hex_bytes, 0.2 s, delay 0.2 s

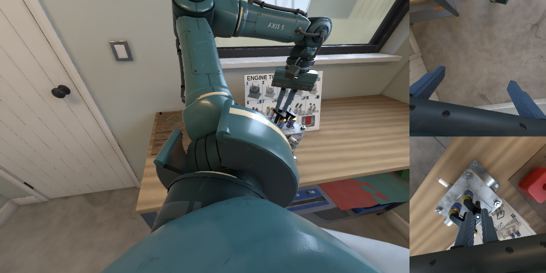R 270 229 435, 0 100 0, -91 0 40, 13. L -459 230 -36, 0 100 0, -22 0 -98, 110. Base. Head -77 40. Camera 454, 0 64 77, 100 0 0

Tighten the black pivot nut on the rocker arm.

80C80C8018107EFD3CE9F800800800800800800000800800800800800
